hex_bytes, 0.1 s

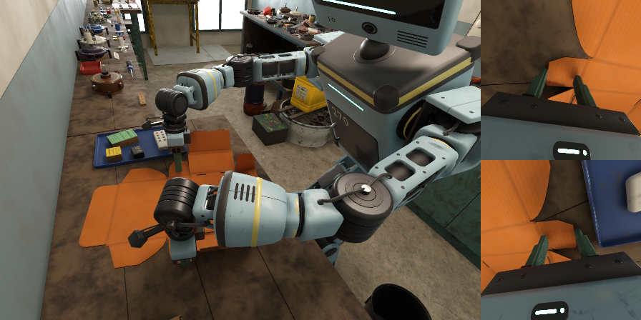R -166 555 634, 4 99 -15, -20 15 97, 52. L -92 554 321, -4 99 15, -21 -15 97, 51. Base. Camera 574, 5 64 77, 100 -7 0

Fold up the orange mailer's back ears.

7FE7EB7AF9018028088A68028107B37098087F68BE800800800
